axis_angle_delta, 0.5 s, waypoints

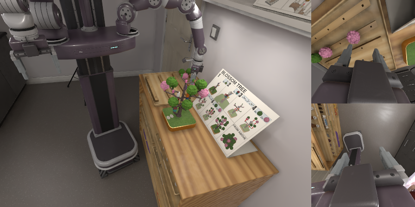R 324 -255 386, 0 0 -100, 0 -100 0, 94. L 286 569 117, 0 -2 -100, 59 -80 2, 64. Base. Camera 972 -174 701, -64 42 -65, 50 86 6

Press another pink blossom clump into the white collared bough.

right position: 0.0 0.0 0.0
left position: -1.6 3.5 -3.2; rotation: 0.43 0.02 0.90 2.9
base: 0.0 0.0 0.0
